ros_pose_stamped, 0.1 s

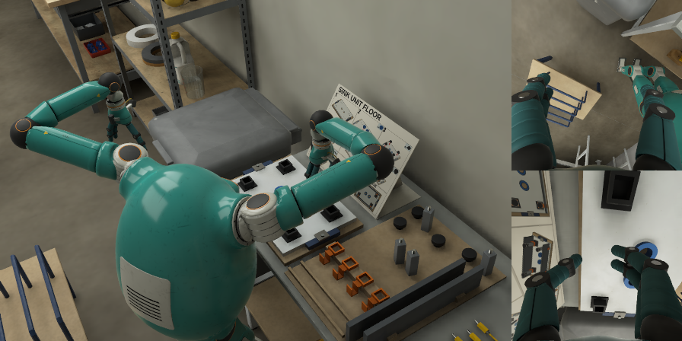R 459 -179 965, 0 0 -100, -94 34 1, 42, tips 0 -30 146, 12 29 147, -12 29 146. L 221 454 1076, 0 0 -100, 0 -100 0, 126, tips 0 75 145, 12 -74 147, -12 -74 147. Base. Camera -747 -826 2158, 61 47 -64, 54 -84 -9
right_pose: {position: {x: 0.4585, y: -0.1788, z: 0.9652}, orientation: {x: 0.576, y: -0.817, z: -0.003, w: 0.001}}
right_gripper: {position: 0.0420}
right_thumb: {thumb_x: 0.0000, thumb_y: -0.0303, thumb_z: 0.1456}
right_index: {index_x: 0.0115, index_y: 0.0289, index_z: 0.1470}
right_middle: {middle_x: -0.0115, middle_y: 0.0288, middle_z: 0.1464}
left_pose: {position: {x: 0.2209, y: 0.4540, z: 1.0760}, orientation: {x: 1.000, y: 0.000, z: 0.000, w: 0.001}}
left_gripper: {position: 0.1261}
left_thumb: {thumb_x: 0.0000, thumb_y: 0.0751, thumb_z: 0.1454}
left_index: {index_x: 0.0115, index_y: -0.0741, index_z: 0.1465}
left_middle: {middle_x: -0.0115, middle_y: -0.0741, middle_z: 0.1465}
base: {forward: 0.0000, left: 0.0000, turn_left: 0.000}

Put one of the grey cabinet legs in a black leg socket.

right_pose: {position: {x: 0.4365, y: -0.2388, z: 0.9687}, orientation: {x: 0.596, y: -0.803, z: -0.005, w: 0.005}}
right_gripper: {position: 0.0422}
right_thumb: {thumb_x: 0.0000, thumb_y: -0.0306, thumb_z: 0.1457}
right_index: {index_x: 0.0115, index_y: 0.0293, index_z: 0.1471}
right_middle: {middle_x: -0.0115, middle_y: 0.0289, middle_z: 0.1465}
left_pose: {position: {x: 0.2211, y: 0.4539, z: 1.0756}, orientation: {x: 1.000, y: 0.000, z: 0.000, w: 0.000}}
base: {forward: -0.0001, left: 0.0000, turn_left: 0.000}
